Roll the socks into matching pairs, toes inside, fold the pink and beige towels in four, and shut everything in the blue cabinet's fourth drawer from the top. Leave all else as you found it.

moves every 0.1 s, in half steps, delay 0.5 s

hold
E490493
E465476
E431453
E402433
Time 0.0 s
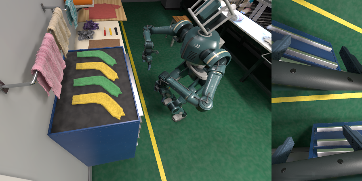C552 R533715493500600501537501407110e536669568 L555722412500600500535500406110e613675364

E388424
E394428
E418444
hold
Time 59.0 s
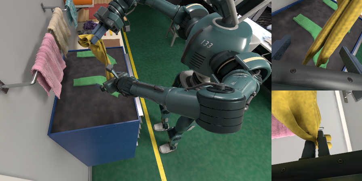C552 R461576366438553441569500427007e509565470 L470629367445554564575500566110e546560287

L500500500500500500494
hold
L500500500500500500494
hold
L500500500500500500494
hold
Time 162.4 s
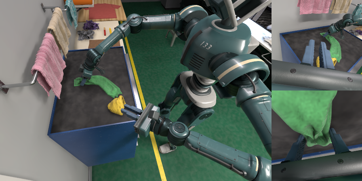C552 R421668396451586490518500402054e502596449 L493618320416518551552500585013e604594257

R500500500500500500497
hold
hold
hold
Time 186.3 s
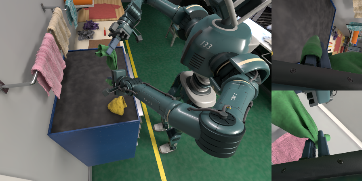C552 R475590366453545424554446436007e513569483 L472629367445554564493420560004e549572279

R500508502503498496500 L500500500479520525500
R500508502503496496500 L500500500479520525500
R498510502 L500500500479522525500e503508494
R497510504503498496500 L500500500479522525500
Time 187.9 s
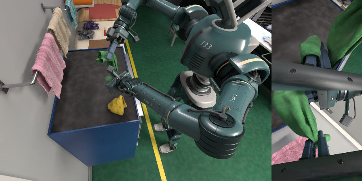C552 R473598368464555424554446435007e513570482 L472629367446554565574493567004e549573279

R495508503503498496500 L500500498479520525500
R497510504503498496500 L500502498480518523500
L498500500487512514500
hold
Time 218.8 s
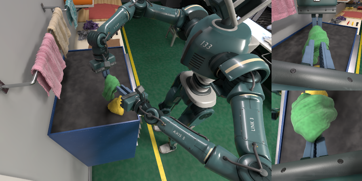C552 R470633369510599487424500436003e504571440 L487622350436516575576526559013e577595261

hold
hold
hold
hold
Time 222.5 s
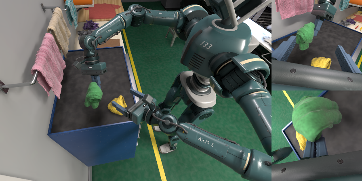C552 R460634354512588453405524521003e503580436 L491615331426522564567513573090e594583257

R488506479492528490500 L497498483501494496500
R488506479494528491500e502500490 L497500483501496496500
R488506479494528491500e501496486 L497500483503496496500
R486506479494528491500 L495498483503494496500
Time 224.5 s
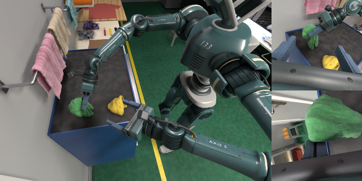C552 R446643331478574437483561577003e506586421 L487614313419529550553500585090e599579258

hold
hold
hold
hold
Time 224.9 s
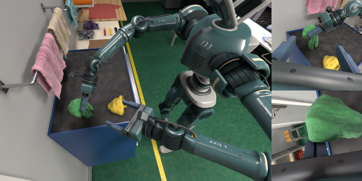C552 R445643330477574437485562577003e507586420 L486614313418529550552500585090e599579258

hold
R499504508
R497508514502502500500
R497508516
R499508516502500498500
R499510516504500499500
R497512514
R497512514504500501500
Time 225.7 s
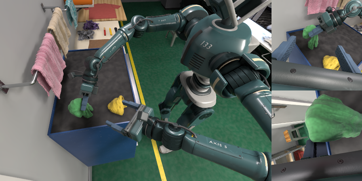C552 R445644331477574437485561577003e506586421 L486614313418529550552500585090e599579258

R499512514508500501500
R499512514510500502500
R500512512510500502500
R500512512510500502500
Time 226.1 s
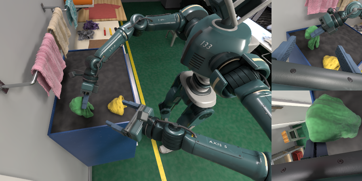C552 R445646334477576439485560579003e505586423 L486614313418529550552500585090e599579258

R500514512510500502500
R501516514510500502500
R502514513510500502500
R500514512510500502500
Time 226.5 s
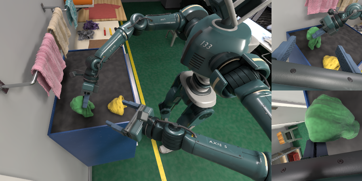C552 R444648338476579443485555582003e505585424 L486614313418529550552500585090e599579258

R500514510508500501500
R500510508
R502504502502500500500
hold
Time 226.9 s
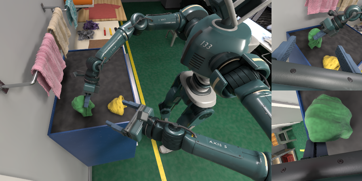C552 R444652340475582449484549586003e506585423 L486614313418529550552500585090e599579258

hold
hold
hold
hold
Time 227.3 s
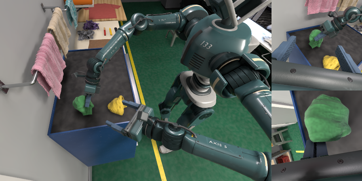C552 R444654342474584453483544588003e506584422 L486614313418529550552500585090e599579258

R502506509508500500500
R503510519514500501500
R502512521518500501500
R504512521518498501500e499504494
R505512517518498501500
R505514517518500501500
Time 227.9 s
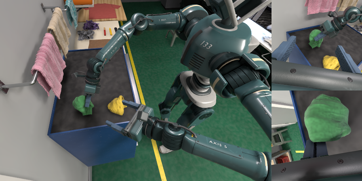C552 R444654342474584453483544588003e506584422 L486614313418529550552500585090e599579258

R504514513518500501500
R506514509518500501500e506512481
R506516509522500502500e508520477
R506516509524500500500e514524468
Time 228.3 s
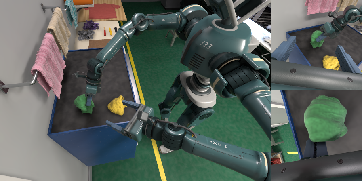C552 R445656346474589462483535592003e506584421 L486614313418529550552500585090e599579258

R509516508529500499500e523536455
R509516508531500500500
R509516506530500502500
R507510505522500502500
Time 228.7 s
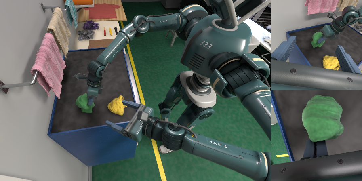C552 R446659349473593476482520596003e508585417 L486614313418529550552500585090e599579258

R505506505510500500500
hold
R500502502
hold
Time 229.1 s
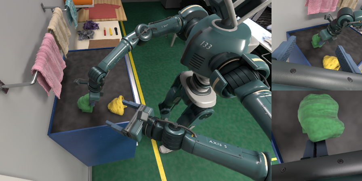C552 R448663351473596495482500598003e512592408 L486614313418529550552500585090e599579258

hold
hold
hold
hold
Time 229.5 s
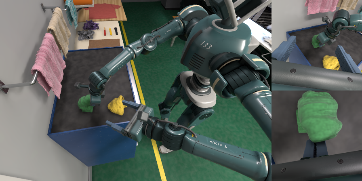C552 R449664352472596505482490598003e517598401 L486614313418529550552500585090e599579258

hold
R500498500502500500517
hold
R500500498500500500500
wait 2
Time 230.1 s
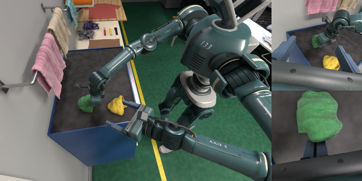C552 R449664352472596505482490598003e517598401 L486614313418529550552500585090e599579258

hold
hold
hold
hold
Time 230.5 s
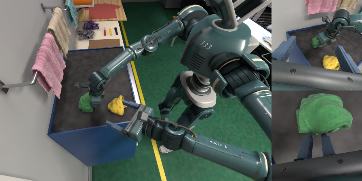C552 R449664352472596505482489598020e518599400 L486614313418529550552500585090e599579258

hold
R500502502
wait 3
R508498501e477482524
R516496501e465468544
R518490501
R520490504500500500520
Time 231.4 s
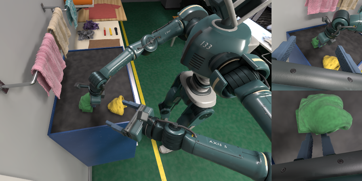C552 R449664352472596505482490598020e518599400 L486614313418529550552500585090e599579258

R518484503498500500500
R516482503494500497500
R514472511487500495500
R512460521480500496500
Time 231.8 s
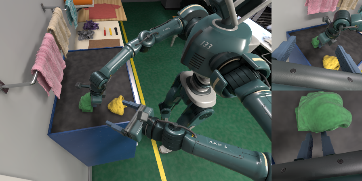C552 R450664352472596505482489598020e514595405 L486614313418529550552500585090e599579258

R509448530476500496500
R509444536477498494520
R509442540479498494500e484468595
R506446542480496496500
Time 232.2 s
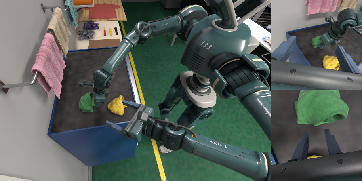C552 R454661353472596503482491598039e510588412 L486614313418529550552500585090e599579258

R504452543487488502500
R506458544497478507500
R506460542502474511500
R504460545502474511500
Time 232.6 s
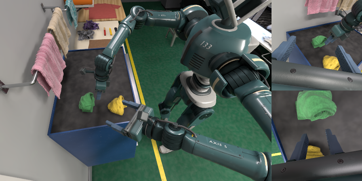C552 R456650360475596488481508598043e504577430 L486614313418529550552500585090e599579258

R503462549502472509500
R503464549502472509500
R503464549500474510500
R502466553500474510500
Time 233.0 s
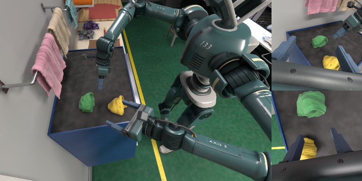C552 R458641368476594477475517595060e504572448 L486614313418529550552500585090e599579258

R502468555502474511500
R503472551502476509500
R500484531501484506500
R500496510
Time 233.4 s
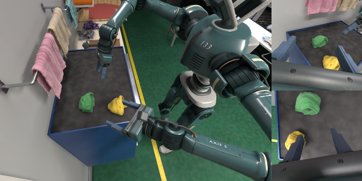C552 R459631379474593473452512587060e506568461 L486614313418529550552500585090e599579258

hold
hold
hold
L494496497502498500500
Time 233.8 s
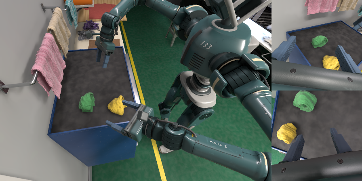C552 R459624391473591468435508576060e510567474 L486614313418529550552500585090e599579258

L483486491504494501500
L469470482508488501500
L452452475513482505500
L436438470517476505500
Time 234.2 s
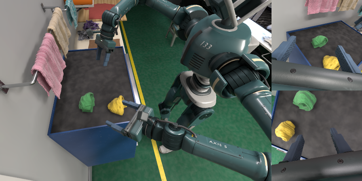C552 R459623392473590467433507574060e511568476 L486614313418529550552500585090e599579258

L423424465524470504500
L415408464529466507500
L412402469535466509500e439470519
L411396475543464508500e432474524
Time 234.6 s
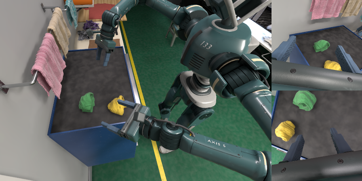C552 R459623392473591467433507574060e511568476 L481609310415526546547496588090e597578258

L412400483550462505500e427472531
L415406496555464502500e422472538
L422420512562466497500e419478544
L430440526567468492500e420486548
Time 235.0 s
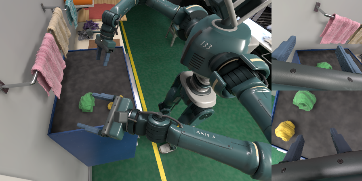C552 R459624392473591467433507574060e511567476 L464591303405514529526480595090e587570260

L442466540567472488500e421492552
L451488556568476482500e424496557
L461508568566482476500e432502557
L473524578562488471500e439506556
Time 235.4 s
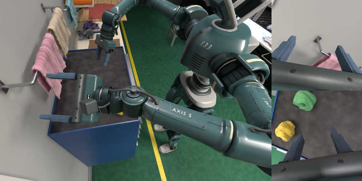C552 R459623392473591467433507574060e511568476 L444570300400505506502446584090e571564267

L484532585557490468500e447508553
L494536584551494469500e454510548
L501536582542498469500e461512544
L505532570533500474500
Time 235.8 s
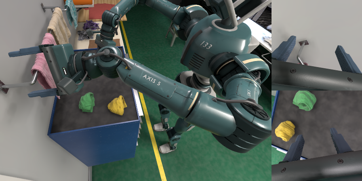C552 R459624392473591467433507574060e511567476 L432564310402518490479413545090e554562279

L506524554526500478500
L505516538517500485500
L503506519507500493500
L501502504
